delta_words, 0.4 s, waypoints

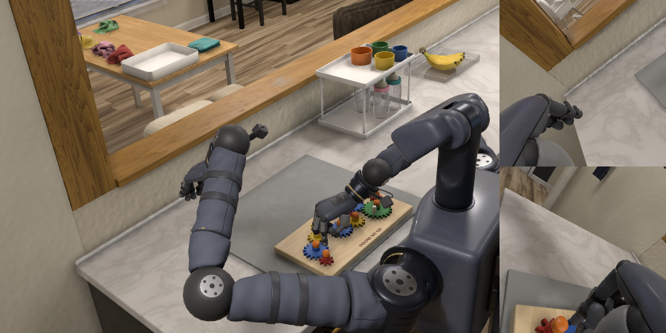R 101 1019 1269, -25 97 -8, -92 -26 -30, 0, tips 21 44 80, 17 48 125, 6 43 75, -10 40 67, -22 39 60. L -158 788 1158, 0 100 1, 72 1 -70, 96, tips 15 12 123, 21 -106 124, 4 -106 125, -13 -107 122, -28 -104 102. Base. Camera 1109, -5 52 85, 100 10 0

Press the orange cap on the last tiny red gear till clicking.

R right 3 down 20 near 5 ccw 1t500500500i500500500m500500501r500500500l500500500 L left 1 down 1 away 1 B500500500
